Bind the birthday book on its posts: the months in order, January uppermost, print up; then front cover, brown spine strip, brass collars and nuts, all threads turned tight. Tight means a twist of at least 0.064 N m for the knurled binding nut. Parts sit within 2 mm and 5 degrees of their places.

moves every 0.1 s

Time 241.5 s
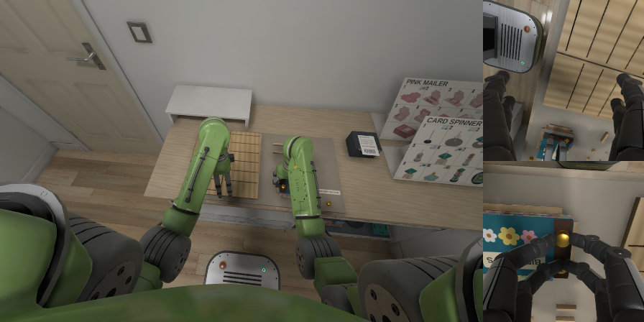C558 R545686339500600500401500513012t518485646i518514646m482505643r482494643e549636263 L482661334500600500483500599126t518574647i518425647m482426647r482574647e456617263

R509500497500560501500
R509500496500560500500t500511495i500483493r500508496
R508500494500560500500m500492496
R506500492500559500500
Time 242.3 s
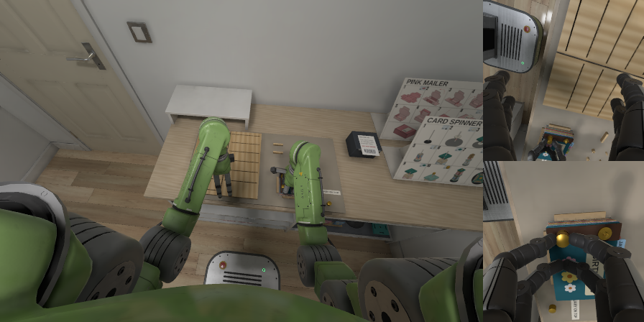C558 R549686333500600500524500597012t518485646i518514646m482505643r482494643e550640258 L482661333500600500483500599126t518574647i518425647m482426647r482574647e456617263

R497500491500556500500t500509496i500486494m500492496r500508496
R497500494500537500500t500503499i500495499m500497499r500503499
R499500497500511500500t500499500i500501500m500501500r500499500
R501500502500479500500t500499500i500501500m500501500r500499500
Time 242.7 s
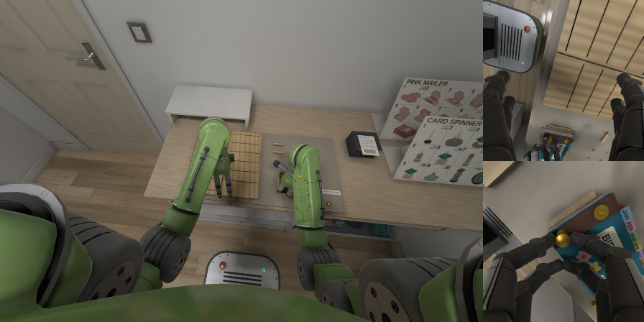C558 R548686332500600501559499581015t518484646i518516647m482506644r482492644e550641256 L482661333500600500483500599126t518574647i518425647m482426647r482574647e456617263

R503500505500455500500t500498500i500501500m500502500r500498500
R503499508500443500500t500498500i500501500m500502500r500498500
R501500508500440499500t500498500i500502500m500502500r500498500
R499499509500440499500t500499500i500502499
